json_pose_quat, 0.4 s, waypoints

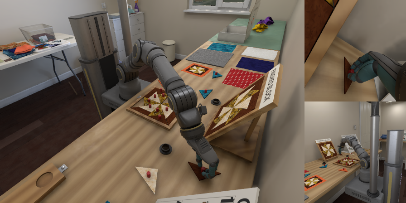R 609 -285 25, 0 0 -100, 90 -45 0, 13, tips 13 26 105, 18 52 106, 3 52 106. Base. Camera 643 -560 462, -48 64 -60, 82 57 -5
{"arm": {"position": [0.609, -0.285, 0.025], "rotation": [0.001, -0.850, -0.527, 0.001], "gripper": 0.013, "thumb": [0.013, 0.026, 0.105], "index": [0.018, 0.052, 0.106], "middle": [0.003, 0.052, 0.106]}, "base": [0.000, 0.000, 0.000]}

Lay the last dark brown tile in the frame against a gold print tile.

{"arm": {"position": [0.609, -0.285, 0.021], "gripper": 0.004, "thumb": [0.013, 0.032, 0.104], "index": [0.018, 0.046, 0.105], "middle": [0.003, 0.048, 0.105]}}
